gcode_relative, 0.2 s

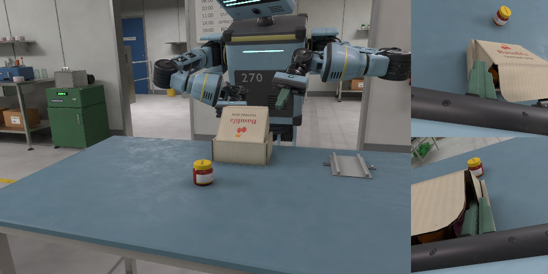R 505 -74 103, 95 -1 -30, -2 -100 -2, 2. L 496 108 170, 74 -27 -62, -23 -96 16, 0. Base. Camera 1516 198 355, -91 -31 -28, -31 95 -3

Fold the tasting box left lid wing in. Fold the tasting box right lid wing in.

T1 G91 G1 X0.0 Y0.0 Z0.0 A0.0 B0.0 C0.0 S0.4
T2 G91 G1 X19.5 Y-14.4 Z2.3 A-2.8 B9.3 C-7.0 S0.0
